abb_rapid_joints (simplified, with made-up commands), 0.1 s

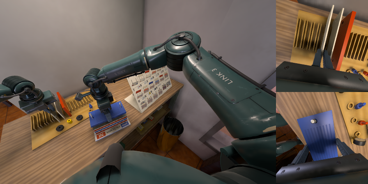R joints 104 -3 -113 82 -72 70 -27, 426 78 103, 0 0 -100, 96 27 0, 87. L joints 86 63 -94 93 -106 75 64, 521 390 87, 22 14 -97, 51 -86 0, 9. Torso joints 418. Base. Camera 111 -18 503, 73 -16 -67, -21 -98 0
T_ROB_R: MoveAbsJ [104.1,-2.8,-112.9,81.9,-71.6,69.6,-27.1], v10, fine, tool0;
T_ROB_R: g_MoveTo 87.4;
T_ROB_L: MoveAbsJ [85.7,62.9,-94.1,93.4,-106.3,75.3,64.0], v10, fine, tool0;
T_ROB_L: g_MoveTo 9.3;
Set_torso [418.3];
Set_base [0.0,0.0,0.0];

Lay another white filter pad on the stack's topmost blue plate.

T_ROB_R: MoveAbsJ [102.2,-3.3,-114.2,81.6,-73.1,68.0,-26.7], v150, fine, tool0;
T_ROB_R: g_MoveTo 79.5;
T_ROB_L: MoveAbsJ [85.7,62.9,-94.1,93.5,-106.3,75.3,64.1], v10, fine, tool0;
T_ROB_L: g_MoveTo 0.3;
